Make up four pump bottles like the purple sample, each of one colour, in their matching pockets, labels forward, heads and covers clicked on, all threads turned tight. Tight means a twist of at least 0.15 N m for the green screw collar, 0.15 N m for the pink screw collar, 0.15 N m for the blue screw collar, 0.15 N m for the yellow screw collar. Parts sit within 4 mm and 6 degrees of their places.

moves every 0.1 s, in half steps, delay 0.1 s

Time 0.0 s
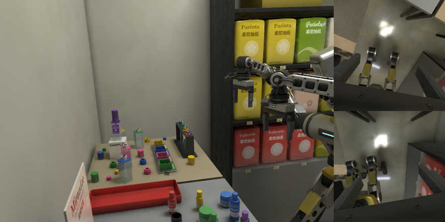C514 R597575572500600500464500593110e651545614 L605586484500600500464500593110e661544441

hold
R500496500 L500496500
R500488500e500488500 L500488500e500488500
R500476500e500476500 L500476500e500474500
R500466500e500464500 L500466500e500464500
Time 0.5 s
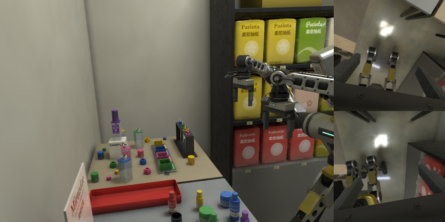C514 R597573572500600500464500593110e651544614 L605584484500600500464500593110e661543441

R500458500e500460500 L500458500e500460500
R500448500e500456496 L500448500e499458503
R500452500e501458497 L500452500e499460503
R500460500e500460500 L500460500e500460500
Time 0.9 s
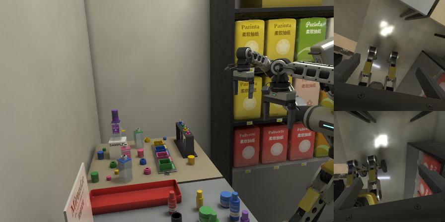C514 R597563572500600500464500593110e651535613 L605573484500600500464500593110e661535441

R500462500e500460500 L500462500e500460500
R500460500e500460500 L500460500e500460500
R500462500e500462500 L500462500e500460500
R500462500e500462500 L500462500e500460500
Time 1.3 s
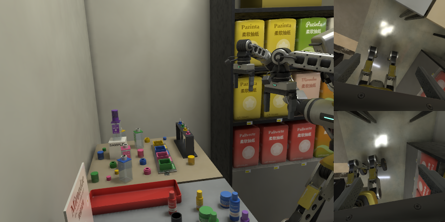C514 R597554572500600500464500593110e651526613 L605565484500600500464500593110e661526441

R500464500e501462502 L500464500e500462500
R500462500e500462500 L500462500e500462500
R500462500e500462500 L500460500e500462500
R500462500e500462500 L500460500e500462500
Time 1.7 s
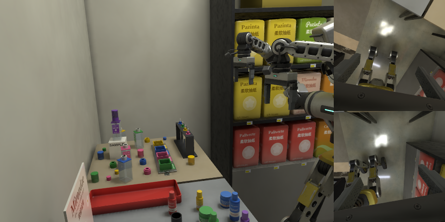C514 R597546572500600500464500593110e651517613 L605556484500600500464500593110e661517441

R500464500e500462500 L500464500e500462500
R500462500e500462500 L500464500e500462500
R500462500e500462500 L500462500e500462500
R500462500e500462500 L500462500e500462500
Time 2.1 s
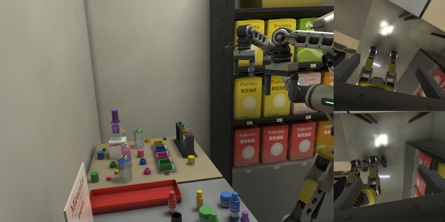C514 R597537572500600500464500593110e651509613 L605548484500600500464500593110e661508441

R500466500e499464503 L500466500e499462498
R500474500e501466506 L500474500e500462496
R500486500e500478504 L500486500e500476496
hold
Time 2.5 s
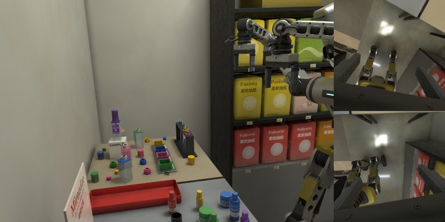C514 R597530572500600500464500593110e651500613 L605541484500600500464500593110e661500441

hold
hold
hold
hold
B501500502
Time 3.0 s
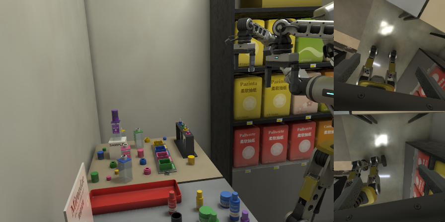C514 R597530572500600500464500593110e651500614 L605541484500600500464500593110e661499440

B506500508
B514500518
B522501529
L495502496 B529501539
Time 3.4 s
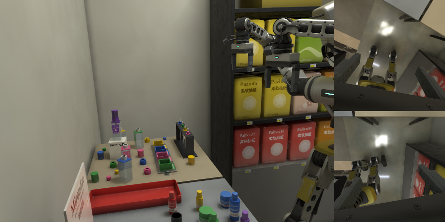C514 R592530567500600500461500592110e646500611 L603541479500600500461500592110e661499439

R498500496 B536501547
B542502555
R496500497 B546503562
L500500496 B550503568
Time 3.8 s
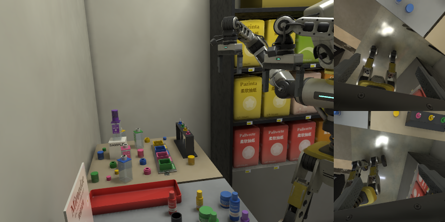C514 R570530543500600500447500585110e619500596 L594541457500600500447500585110e658499427

B554504572
B557504575
B558504578
R501500497 B558504578
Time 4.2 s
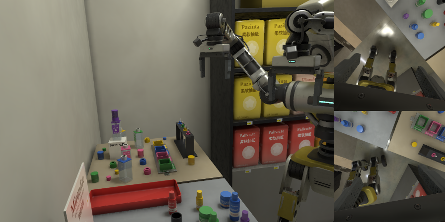C514 R546530501500600500429500571110e583499565 L589541423500600500429500571110e658499409

B557504577
B555504575
B553504572
B550504567
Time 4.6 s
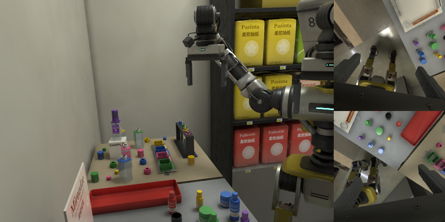C514 R531530453500600500414500552110e552499524 L592541388500600500415500552110e662499391

B545503561
L501500502 B540502553
R500498504 B534501545
B527501537
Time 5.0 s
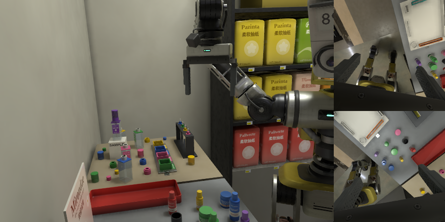C514 R529530415500600501407500536110e535499487 L600541362500600500407500536110e669499377

B520500527
B513500517
R500500504 L497498504 B505500508
R500500504 B497500506
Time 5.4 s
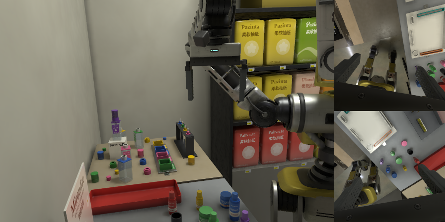C514 R529530400500600501404500529110e529499468 L604541352500600500404500529110e673499370

B488500512
B480500522
B472499533
B464498542
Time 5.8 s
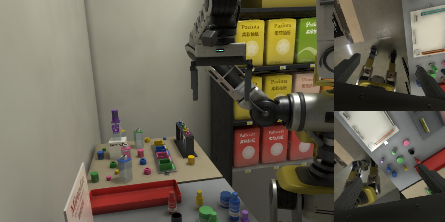C514 R533530401500600500403500524110e530500469 L611541357500600500403500524110e677499376

L501500502 B457498550
R501498502 B450498557
L503498501 B445497564
B441496570
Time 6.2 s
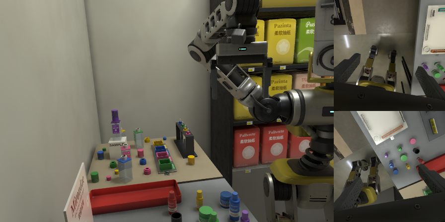C514 R547530405500600500400500508110e532499471 L630541373500600500400500508110e691499402

R500500500 B437495574
L499500503 B434495576
B433495578
B433495578
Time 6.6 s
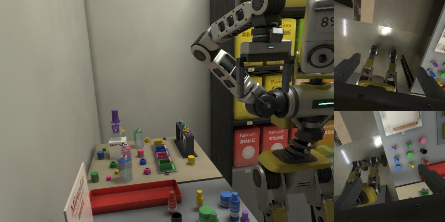C514 R564530414500600500401500485110e535499474 L653541403500600500401500485110e705499443

L499500498 B433495578
B435496576
B438496572
B442496567
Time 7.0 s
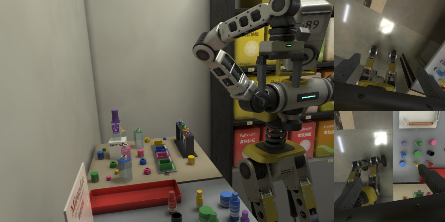C514 R580530427500600500408500462110e537499479 L668541437500600500408500462110e710499489

B447497562
R497502499 B453497556
B459498548
B466499539
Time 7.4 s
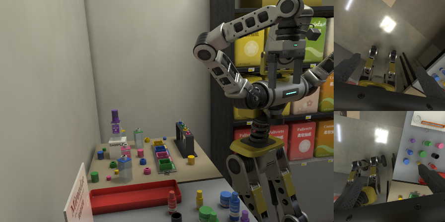C514 R589530440500600500416500445110e537499483 L674541466500600500416500445110e705499527

B474500530
B482500521
L500502496 B491500511
R498500496 B498500501
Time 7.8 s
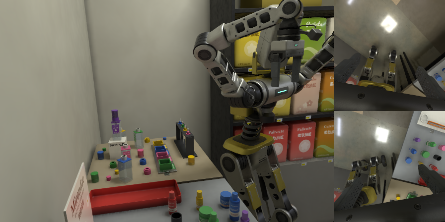C514 R592530446500600500421500438110e537499485 L675541480500600500421500438110e700499545

B501500492
L499500498 B500500483
R499500503 B500500475
R496500502 B500500468
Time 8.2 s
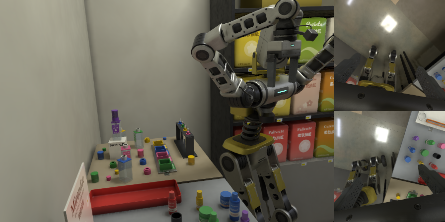C514 R588530446500600500419500441110e535500487 L672541477500600500419500441110e699499544

B500500460
L499500498 B499500453
B499500447
R499500503 L498500501 B500500441
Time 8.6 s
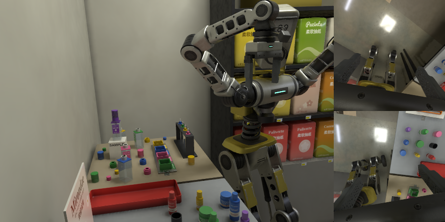C514 R573530451500600500412500452110e526500497 L660541470500600500412500452110e696499533

B500500435
R500500500 B500500430
L498500501 B500500427
B500500424
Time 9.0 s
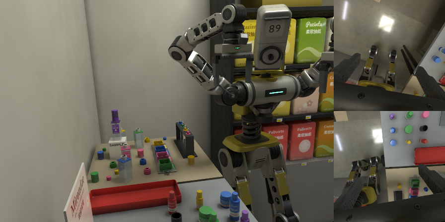C514 R552530462500600500404500471110e516500516 L641541463500600500404500471110e689499518

B500500421
R498500501 B500500420
B500500420
B500500420
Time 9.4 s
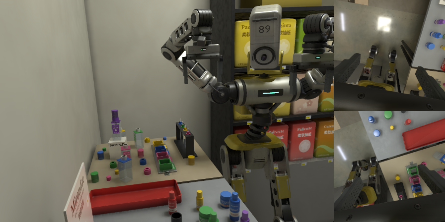C514 R529530480500600500400500495110e508500541 L616541459500600500400500495110e677499501

B500500421
B500500423
B500500426
B500500430
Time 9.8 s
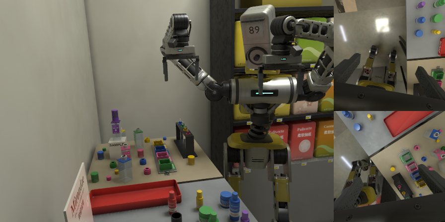C514 R513530503500600500402500519110e506500567 L592541462500600500402500520110e660499487

R502500499 B500500435
B500500440
B500500445
B500500452
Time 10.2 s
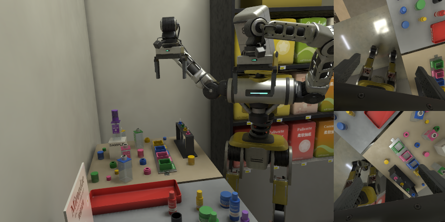C514 R503530524500600500408500538110e510500589 L573541468500600500408500538110e645499480

B500500459
L502500499 B500500467
R501500497 B500500475
B500500483
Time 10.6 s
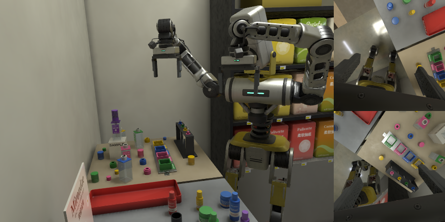C514 R500530537500600500413500549110e515500603 L562541474500600500413500549110e634499476

L501500497 B500500491
hold
hold
hold
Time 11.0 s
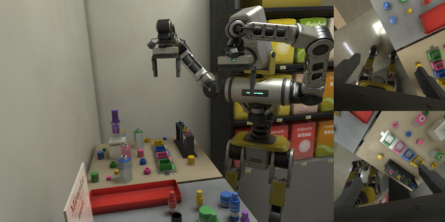C514 R500530540500600500414500551110e516500606 L560541474500600500414500551110e631499475

hold
R502486504500528500460
R503474510500556500500e517488502
R508484525500564500500e511502517
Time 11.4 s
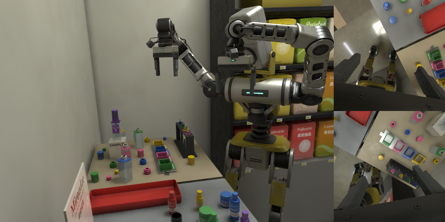C514 R500528540500600500423500563074e517499605 L560541474500600500414500551110e631499475

R508504541500564500500
R503526555500566500500
R499542564500566500500
R493550565500564500500e519532562
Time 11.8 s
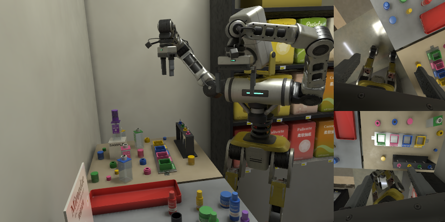C514 R501531550500600500463500593070e521501613 L560541474500600500414500551110e631499475

R485552562500564500500e524530555
R479552560500564500500e526528550
R476552558500564500500e529522543
R470552556500566500500e532516535
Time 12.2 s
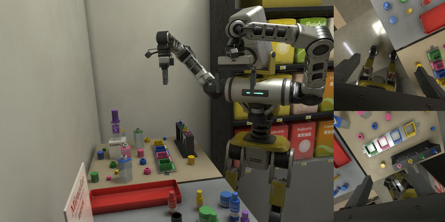C514 R497543564500600499511501599070e525508626 L560541474500600500414500551110e631499475

R466550556502566499500e532512526
R463548555502564499500e519520524
R460548552501564502500e508526525
R456548550501564502500
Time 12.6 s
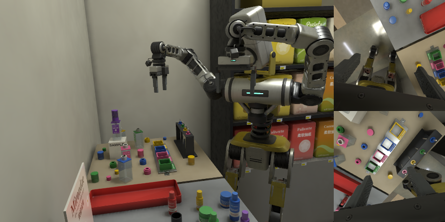C514 R489554576500600500558500581070e531512633 L560541474500600500414500551110e631499475

R454548551500564500500e504514512
R452546547500564500500e497522511
R451548544501564502500e493512504
R448550543503564501500
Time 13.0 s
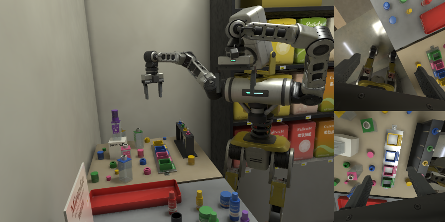C514 R479565587500600499590500543070e531517636 L560541474500600500414500551110e631499475

R450550542502564499500
R450550537500564500500
R449554536501564502500
R451556532501564502500
